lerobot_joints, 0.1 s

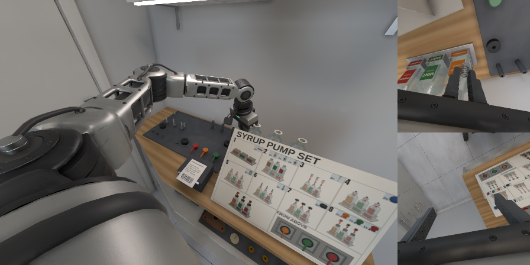R joints -18 131 40 103 -49 94 -144, 371 -283 432, 0 0 -100, 0 100 0, 110. L joints 90 45 -98 83 85 -65 20, 570 238 174, 28 -10 -96, 34 94 0, 15. Torso joints 484. Base. Head 44 40. Camera 101 60 548, 55 54 -64, 70 -71 0
{"right_j1.pos": -18.4, "right_j2.pos": 131.1, "right_j3.pos": 39.9, "right_j4.pos": 103.2, "right_j5.pos": -48.9, "right_j6.pos": 94.0, "right_j7.pos": -144.3, "right_grip.pos": 100, "left_j1.pos": 89.9, "left_j2.pos": 44.7, "left_j3.pos": -98.4, "left_j4.pos": 82.5, "left_j5.pos": 85.4, "left_j6.pos": -65.4, "left_j7.pos": 19.6, "left_grip.pos": 14, "t1.pos": 484.4, "forward.pos": 0.0, "left.pos": 0.0, "turn_left.pos": 0.0, "pan.pos": 44.4, "tilt.pos": 39.6}

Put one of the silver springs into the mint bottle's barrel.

{"right_j1.pos": -18.4, "right_j2.pos": 131.1, "right_j3.pos": 39.9, "right_j4.pos": 103.1, "right_j5.pos": -48.9, "right_j6.pos": 94.0, "right_j7.pos": -144.3, "right_grip.pos": 100, "left_j1.pos": 92.1, "left_j2.pos": 37.1, "left_j3.pos": -97.4, "left_j4.pos": 76.7, "left_j5.pos": 84.3, "left_j6.pos": -69.4, "left_j7.pos": 29.5, "left_grip.pos": 9, "t1.pos": 484.4, "forward.pos": 0.0, "left.pos": 0.0, "turn_left.pos": 0.0, "pan.pos": 44.3, "tilt.pos": 39.5}
